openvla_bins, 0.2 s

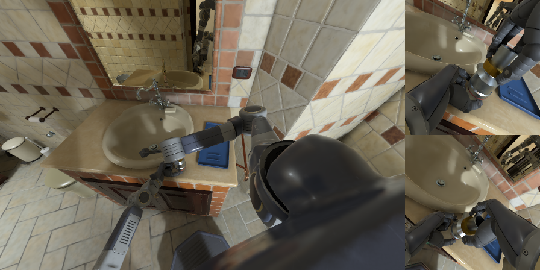R -119 102 644, 1 67 74, -12 -74 66, 55, tips 16 11 125, 24 81 126, 5 81 126, -10 42 57, -22 41 53. L -129 169 711, 77 4 64, 46 66 -59, 33, tips 17 -14 124, 15 -79 125, 6 -45 63, -10 -42 56, -22 -41 51. Base. Head -35 48. Camera 671, 0 -67 -75

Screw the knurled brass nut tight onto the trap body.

129 128 128 128 68 62 148 127 128 128 128 128 128 129 128 128 128 127 129 129 127 130 128 128 128 128 128 128 46 128 128 128 128 128 128 128 128 128 128 128 128 128 128 128 128 128 128 128 128
